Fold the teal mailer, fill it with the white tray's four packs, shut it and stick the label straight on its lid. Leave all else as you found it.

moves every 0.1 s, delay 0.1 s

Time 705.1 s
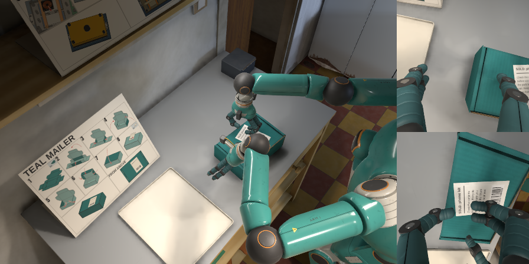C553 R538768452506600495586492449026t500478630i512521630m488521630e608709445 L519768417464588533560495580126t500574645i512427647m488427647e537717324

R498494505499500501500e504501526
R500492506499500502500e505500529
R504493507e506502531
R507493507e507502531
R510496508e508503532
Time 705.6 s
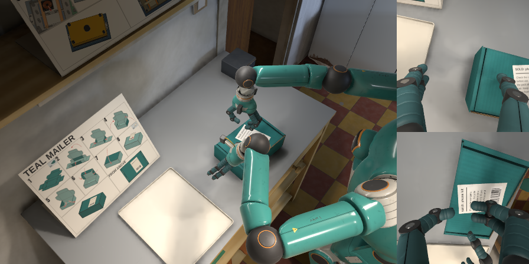C553 R538764455504600494586493449026t500478630i512521630m488521630e610709459 L519768417464587533560495580126t500574645i512427647m488427647e537717324

R513496508e510502532
R516497507500500499500e511502530
R518499507e511502528
R518501506500500499500e512502525
R517500505501500499500e511501521
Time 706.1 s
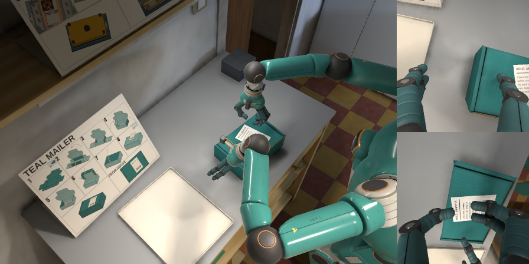C553 R546763459505600494586493449026t500478630i512521630m488521630e616711476 L519768417464588533560495580126t500574645i512427647m488427647e537717324

R516502504501500498500e509502516
R514502503
R509500502
R505501501500500499500
hold
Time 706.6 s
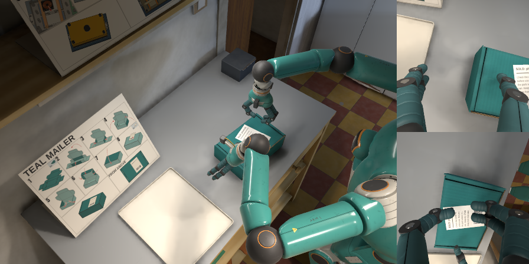C553 R553763461506600495586492449026t500478630i512521630m488521630e621712485 L519768417464588533560495580126t500574645i512427647m488427647e537717324

hold
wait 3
R501499500
hold
hold
R500500500
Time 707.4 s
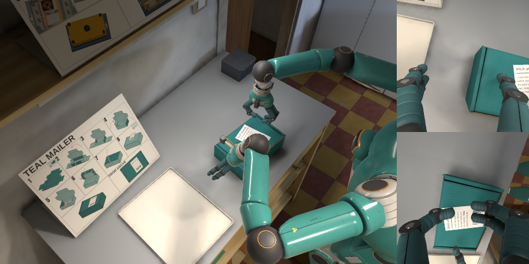C553 R554763461507600496585492449026t500478630i512521630m488521630e621712486 L519768417464588533560495580126t500574645i512427647m488427647e537717324

L501500501 B500501500
L503500502 B501503500
L504500503 B501505500
L506500505 B502507500
L508500506 B502509500
L509500507 B502512500
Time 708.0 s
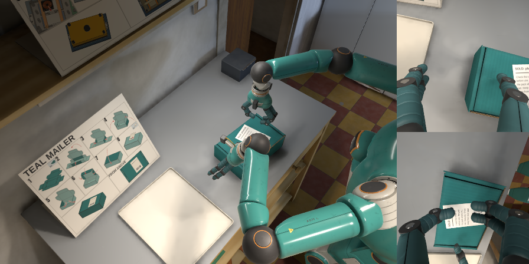C553 R552763459507600496585492449026t500478630i512521630m488521630e619712484 L519768418464588533560495580126t500574645i512427647m488427647e535718324

L511500508 B503513500
L511500508 B503514500
L512501510 B503514500
L513500510 B504514500
L513500509 B504514500
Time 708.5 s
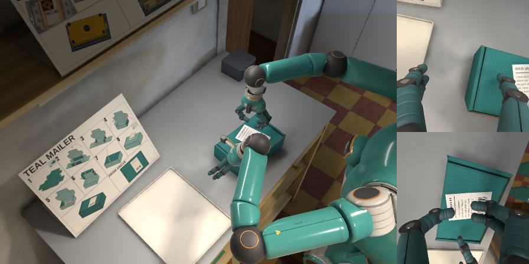C553 R546763455507600496585492449026t500478630i512521630m488521630e613712480 L519768418464588533560495580126t500574645i512427647m488427647e528721325

L511500509 B503513500
L510500508 B502512500
L509499506 B502511500
L508500505 B502509500
L505501504 B502506500
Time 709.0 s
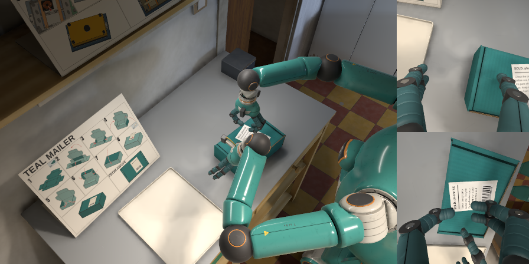C553 R540763450507600496585492449026t500478630i512521630m488521630e608712475 L519768418464587533560495580126t500574645i512427647m488427647e521723327

L503500503 B501503500
L502500502
hold
hold
hold
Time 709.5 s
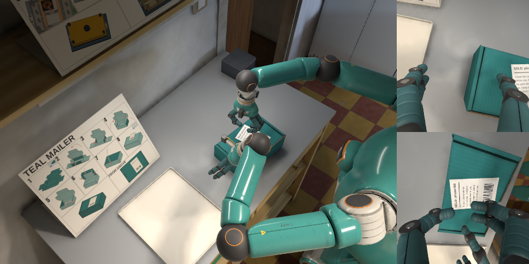C553 R539763450507600496585492449026t500478630i512521630m488521630e606712474 L520768418464587533560495580126t500574645i512427647m488427647e519724328

R499501501 L500501501501500499500
R498508505 L501507504504502497500
R496515510499501499500 L502513506507504495500
R496519511499501498500 L502515505506503496500
R496517508 L501513503503501498500
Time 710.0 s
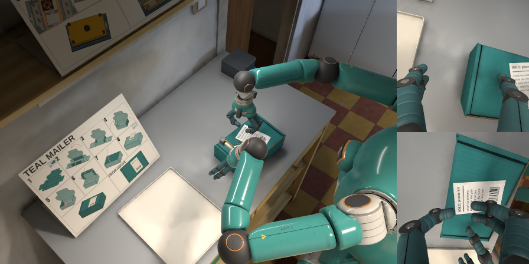C553 R538767453508600495585490448026t500478630i512521630m488521630e606713474 L520772420470587539562486577126t500574645i512427647m488427647e520726326

R498514505 L501512501
R499511503 L500511500
R500510501
R500509500 L501507500
R500505501
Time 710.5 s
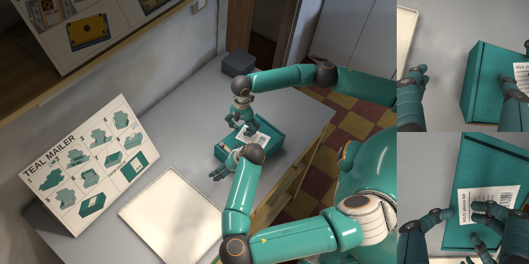C553 R537774454509599495585490448026t500478630i512521630m488521630e605717473 L520775421471586543562483577126t500576644i512427647m488427647e521728323

R500502500 Lt500497502
Rt500499500 L501506500
hold
L501506500497501501500
R501501500 Lt500496501
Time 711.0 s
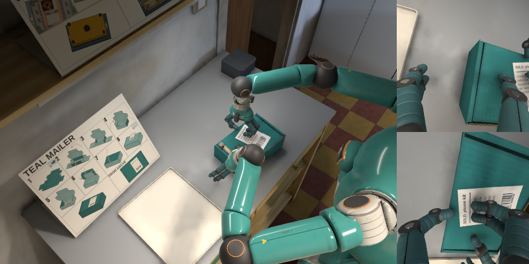C553 R537775454508600495585490448026t500478629i512521630m488521630e606718473 L520776421472586543562482576126t500576645i512427647m488427647e521729323

R503502499t500499501 L501507500
R504502498
R504502498t500500502 Lt500495502
R503502498
R503502498 Lt500494503
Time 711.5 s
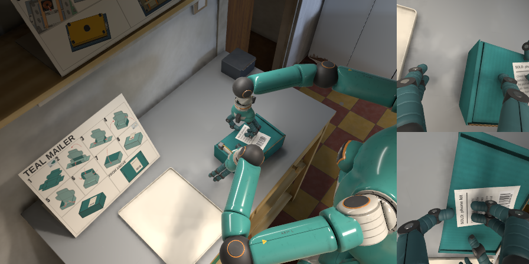C553 R539775454508600495585491448026t500477629i512521630m488521630e606718474 L520776421472585544562481576126t500576645i512427647m488427647e521729322

R504502498
R504502498
R504502498 L501507500t500494503
R504502498 Lt500493502
hold
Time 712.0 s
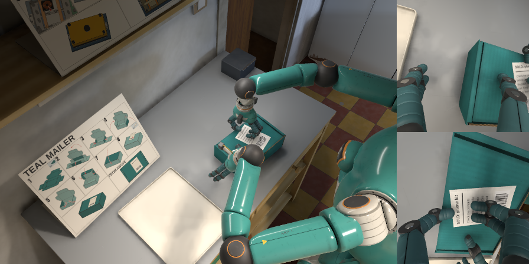C553 R540775453508600495585491448026t500477629i512521630m488521630e607718476 L520776421473585544562481576126t500575645i512427647m488427647e521729322

Rt500501501
hold
Lt500493503
Rt500500501i500502500m500501500
R502496500
R502491500t500497501i500504500m500504500 Lt500492503
R501490500
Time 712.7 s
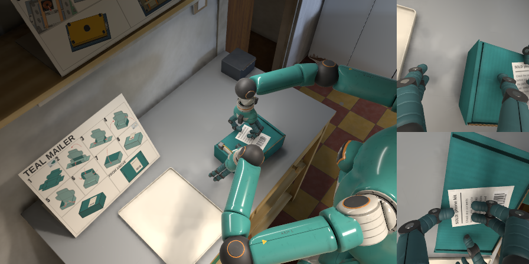C553 R541774452508600495585490448028t500477630i512522630m488522630e608718476 L520776421473585544562481576126t500575645i512427647m488427647e521729322

R500494500t500496499i500503500m500504500
R500497500t500496499i500504500m500504500
R500498500
R500498500t500495500i500505500m500505500
R500499500t500497500i500503500m500503500 Lt500492503
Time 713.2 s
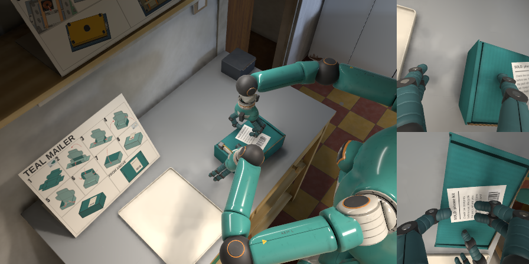C553 R541771452509599495585490448038t500472630i512527630m488527630e608717477 L521776421473585544562481576126t500575645i512427647m488427647e521729322

R501499500t500494502i500506502m500506502
R501499500t500498500i500502500m500502500
R500499500t500494505i500506506m500506506
R500499500i500505506m500505506
R501499500t500493508i500507508m500506508 Lt500492503
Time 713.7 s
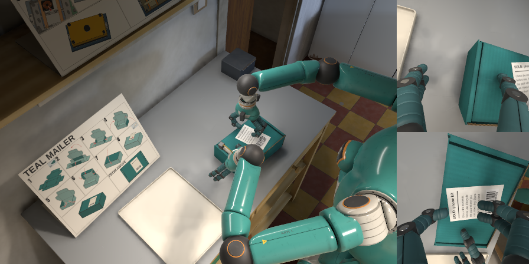C553 R542770452509599495585490448049t500467631i512532632m488533632e608716477 L521776421473585544563481576126t500574645i512427647m488427647e521729322

R501499500i500504505
hold
Rt500498502i500500501
Rt500500499 Lt500492503
Rt500501499
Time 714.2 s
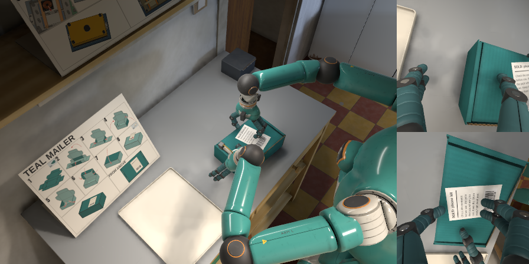C553 R542769452509599495585490448063t500459640i512539640m488539640e608716477 L521776421473585544563481576126t500574646i512427647m488427647e521729322

Rt500501499
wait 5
R499501501
hold
hold
hold
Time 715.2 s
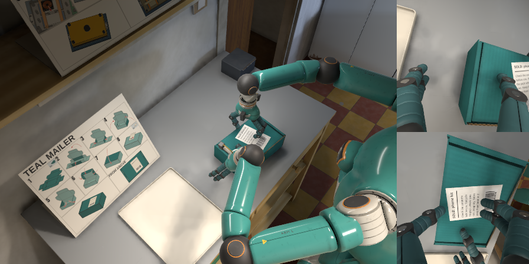C553 R542769452509599495585490448062t500460639i512539640m488539640e608716477 L521776421473585544563481576126t500574646i512427647m488427647e521729322

R498502501497500495500
R497505502494500491500
R497507501495500493500
R499508500
R502508499
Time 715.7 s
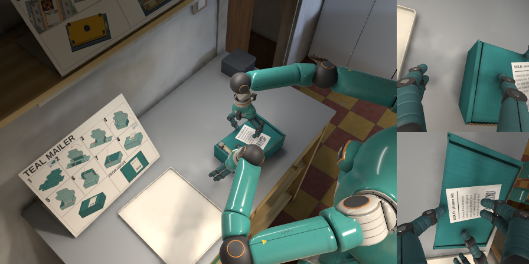C553 R541771452517598489583480449061t500461638i512539640m488539640e605717472 L521776421473585544563481576126t500574646i512427647m488427647e521729322

R504507498 Lt500492502
R504507497t500499502
R505507497
R505507497499500498500t500500502
R506508497
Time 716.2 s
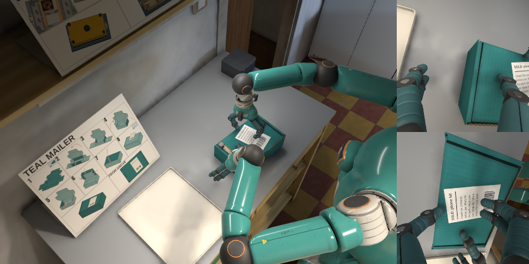C553 R542771452516598490584482449064t500458638i512539640m488539640e606717473 L521776421473585544562481576126t500574645i512427647m488427647e521729322

R506508497t500503502
R506508497 Lt500491503
R506508496t500505502
R506509496t500507501 Lt500491504
Rt500507501
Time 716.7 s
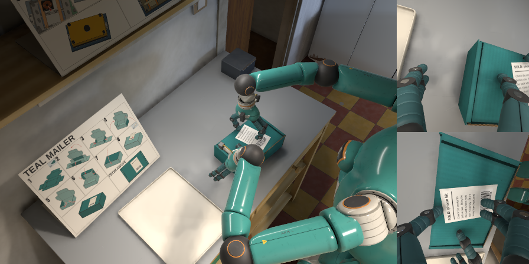C553 R544770450515598491584482448066t500456639i512539640m488539640e607717475 L521776421473585544562480576126t500574645i512427647m488427647e521729322

R504509499t500507501
R504508499t500507501
Rt500506500
hold
R504508499t500506500
R505507498e501501501
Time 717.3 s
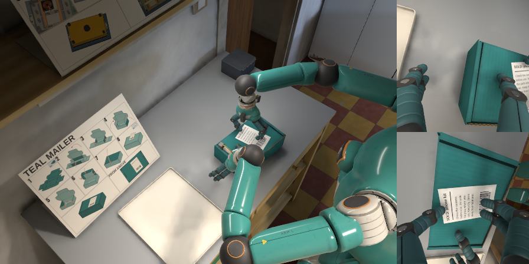C553 R544771450515598490584482449062t500460639i512539640m488539640e607718476 L521776421473585545562480576126t500574646i512427647m488427647e521729322

R506507497 Lt500491503
R507507497
R507507497
R507507497t500509499
Rt500511499
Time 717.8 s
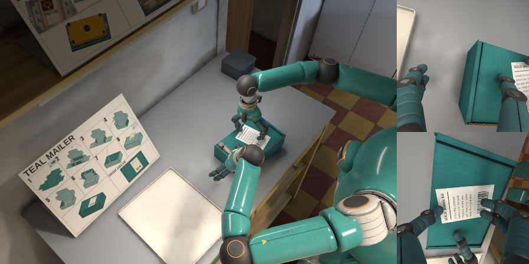C553 R545770450515598490584482449066t500456640i512539640m488539640e608717477 L521776421473585545563480575126t500574646i512427647m488427647e521729322

Rt500512498
Rt500514498
Rt500514498 Lt500492502
Rt500513498
hold
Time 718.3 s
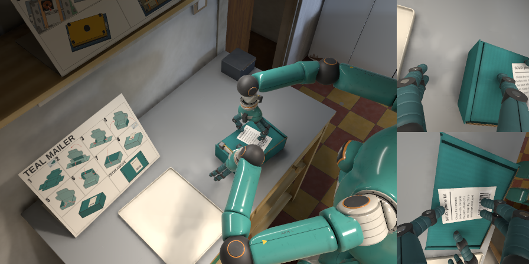C553 R546771450515598490584482448063t500459639i512539640m488539640e608717477 L521776421473585545563481575126t500575645i512427647m488427647e521729322

Rt500511499 Lt500491503
R504505497
R504503497 L499507499
R503502497 Lt500490504
R503501497t500511499
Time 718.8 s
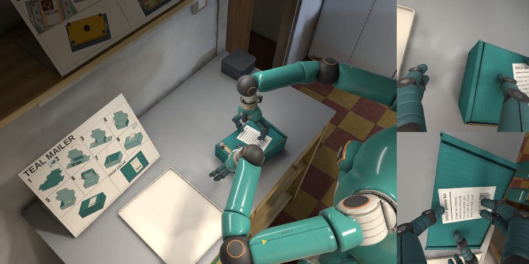C553 R546771449516598490583481448060t500462639i512539640m488539640e608717477 L521776421473585545563481575126t500575645i512427647m488427647e521729322

R501499500t500498501
R500498501t500492501 Lt500490504
R499498500
R499498500t500495500
R500498500
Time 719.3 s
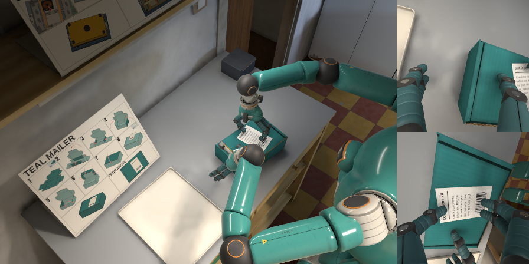C553 R547769449517598489583479449060t500462639i512539640m488539640e608717477 L521775421473585544563481575126t500574646i512427647m488427647e521729322

R500498500
hold
hold
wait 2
R507500499504501506500
R516499496508502512500
